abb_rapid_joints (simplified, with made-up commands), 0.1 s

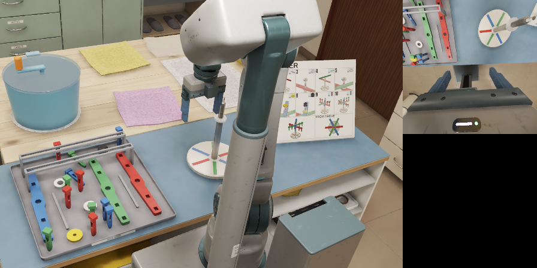R joints 24 2 8 121 0 58 -15, 411 -100 1137, 0 0 -100, 0 -100 0, 92. Torso joints 588. Base. Camera -497 534 1901, 65 -46 -60, -51 -85 10
MoveAbsJ [23.9,1.9,8.2,120.6,-0.4,57.6,-15.4], v10, fine, tool0;
g_MoveTo 92.3;
Set_torso [587.6];
Set_base [0.0,0.0,0.0];

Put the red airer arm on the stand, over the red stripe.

MoveAbsJ [20.8,8.0,9.9,122.2,-1.9,50.0,-9.7], v300, fine, tool0;
g_MoveTo 52.3;
